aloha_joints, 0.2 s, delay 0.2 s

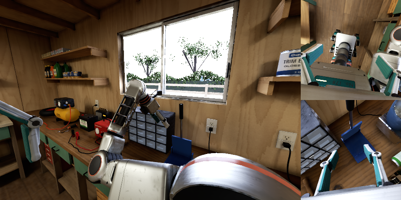R joints 74 -3 39 105 32 136 -35, 371 -645 325, -25 -55 -80, -91 42 0, 75. L joints 139 5 -88 83 -85 124 -139, 341 -36 449, 0 0 -100, 0 -100 0, 144. Torso joints 346. Camera 90 -78 579, 53 -83 -19, -84 -53 0
[2.433, 0.081, -1.533, 1.454, -1.478, 2.169, -2.430, 1.00, 1.289, -0.051, 0.682, 1.827, 0.553, 2.367, -0.618, 0.52, 0.346]

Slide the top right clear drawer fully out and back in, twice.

[2.433, 0.081, -1.533, 1.455, -1.477, 2.170, -2.429, 1.00, 1.032, 0.114, 0.534, 1.816, 1.091, 2.284, -0.619, 0.52, 0.346]
